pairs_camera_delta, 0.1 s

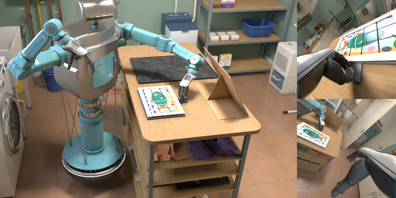R -317 -143 1555, -2 86 51, 98 12 -16, 96, tips 15 -12 123, 21 106 124, 4 106 125. L 213 -21 2006, -2 86 51, 58 -41 70, 22, tips 16 -27 125, 24 -65 125, 7 -65 125. Base. Camera 1050, 2 -86 -52

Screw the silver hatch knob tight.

R: position x=+0 y=+1 z=+0 thumb thumb_x=+0 thumb_y=+0 thumb_z=+0 index index_x=+0 index_y=+0 index_z=+0 middle middle_x=+0 middle_y=+0 middle_z=+0 | L: position x=+0 y=+1 z=-1 rotation rx=+0.3 ry=+0.7 rz=+0.9 grip=-15 thumb thumb_x=-2 thumb_y=-7 thumb_z=-2 index index_x=-1 index_y=+4 index_z=-1 middle middle_x=+0 middle_y=+3 middle_z=-1 | base forward=+0 left=+0 turn_left=+0.0
